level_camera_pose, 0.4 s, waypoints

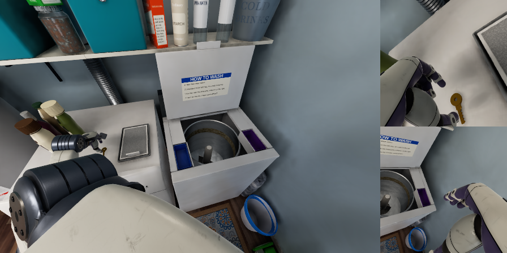R 97 -15 165, 0 100 0, 54 0 84, 96, tips 15 -12 123, 21 106 124, 4 106 125, -13 107 122, -28 104 102. L -482 571 387, -5 100 7, 39 9 -92, 30, tips 15 -16 124, 15 -78 125, 6 -43 74, -10 -40 66, -21 -39 59. Base. Head 33 47. Camera 1646, 0 73 68, 100 0 0
R524496291500600500554500584096t500500500i500500500m500500500r500500500l500500500 L379643347495600507539509408030t500500500i500500500m500500500r500500500l500500500 B500500500 E500500

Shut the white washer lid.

L407619365486594531530534411030t500499500i499499500l501500499
